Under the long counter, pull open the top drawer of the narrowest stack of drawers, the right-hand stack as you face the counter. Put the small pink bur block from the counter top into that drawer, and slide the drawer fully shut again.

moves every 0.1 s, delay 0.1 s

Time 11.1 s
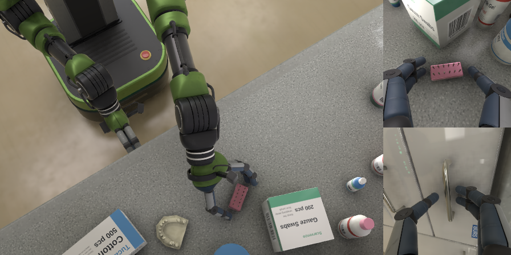C571 R466761319551525418513403478029t500477646i512523646m488523646e380740423 L528727287561569462443506418077t500547646i512454647m488453647e483678406

Rt500504500i500496500m500496500 Lt500495500i500505500m500512500
Rt500504500i500496500m500496500 Lt500496500i500505500m500505500
Rt500505500i500496500m500496500 Lm500505500
Rt500504500i500496500m500496500 Lm500505500
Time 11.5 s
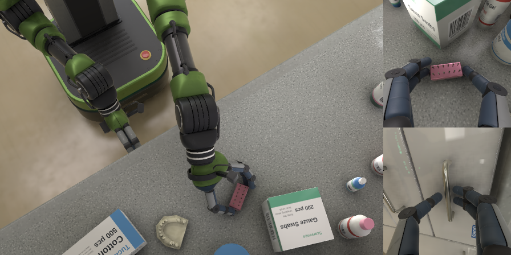C571 R466761319551525418513403478017t500483645i512518646m488518646e380740422 L529727287562569463443506418059t500537646i512464647m488459647e483678406

Rt500504500i500496500m500496500
Rt500505500i500496500m500496500
Ri500495500m500495500
Rt500505500i500495500m500495500
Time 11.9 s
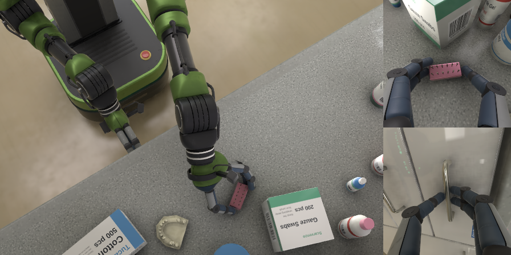C571 R466761319551525418513403478006t500489645i512512646m488512646e380740422 L528727287562569463443506418056t500536646i512466647m488459647e483678406

Rt500505500i500495500m500495500
Ri500495500m500495500 Lt500492498i500506498m500505499
Rt500501500i500498500m500498500 Lt500485496i500511497m500511498
Rt500505497i500496498m500496498 Lt500481495i500515497m500516498
